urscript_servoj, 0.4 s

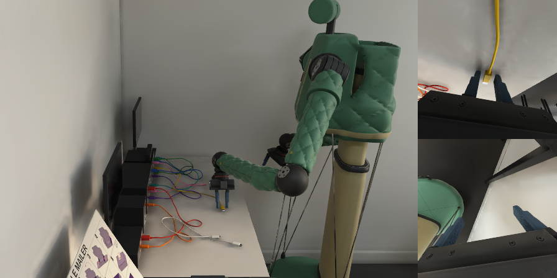R joints -48 9 -12 135 -17 -71 150, 246 -225 -5, 33 -15 -93, 68 -65 35, 110. L joints 23 50 -61 115 35 -107 161, 493 327 17, -11 43 -90, -97 -24 0, 31. Torso joints 870. Base. Camera 413 2043 889, 9 -95 -31, -99 -11 4
servoj([-0.8382, 0.1638, -0.2026, 2.3629, -0.2906, -1.2318, 2.6233]) # right
rq_move(0) # right
servoj([0.3945, 0.8760, -1.0697, 2.0121, 0.6055, -1.8600, 2.8135]) # left
rq_move(184) # left
set_torso([0.870])
set_base([0.000, 0.000, 0.0000])

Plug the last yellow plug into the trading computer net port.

servoj([0.3955, 0.8764, -1.0676, 2.0165, 0.6081, -1.8645, 2.8139]) # left
rq_move(255) # left
set_base([0.000, 0.000, -0.0003])
